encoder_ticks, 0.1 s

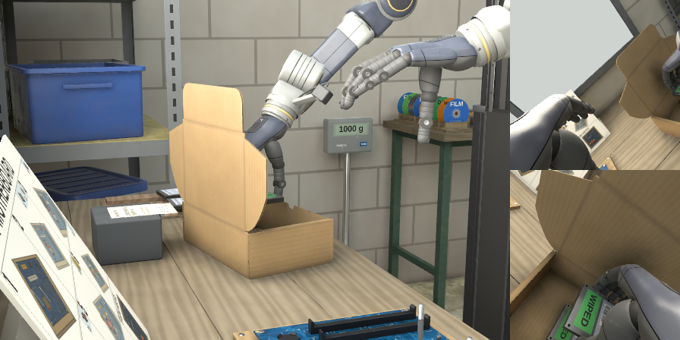R joints 12 48 -69 80 16 -73 59, 559 14 924, 0 9 -100, 100 1 0, 65, tips 15 7 124, 21 87 125, 4 87 126, -13 87 122, -27 86 110. L joints 82 51 -69 104 78 -58 -27, 518 292 1083, 37 -21 -91, -78 45 -42, 96, tips 15 12 123, 21 -106 124, 4 -106 125, -13 -107 122, -28 -104 102. Torso joints 660. Base. Camera 1116 977 1186, -49 -85 -19, -87 50 -1
2186,2592,1263,2953,2230,1215,2723,65,15,7,124,21,87,125,4,87,126,-13,87,122,-27,86,110,2983,2628,1266,3228,2941,1391,1745,96,15,12,123,21,-106,124,4,-106,125,-13,-107,122,-28,-104,102,660,0,0,2048

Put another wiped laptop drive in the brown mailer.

2188,2583,1259,2946,2222,1226,2725,50,15,28,122,21,75,125,4,82,125,-13,85,122,-27,86,109,2983,2628,1266,3228,2941,1391,1745,96,15,12,123,21,-106,124,4,-106,125,-13,-107,122,-28,-104,102,660,0,0,2048
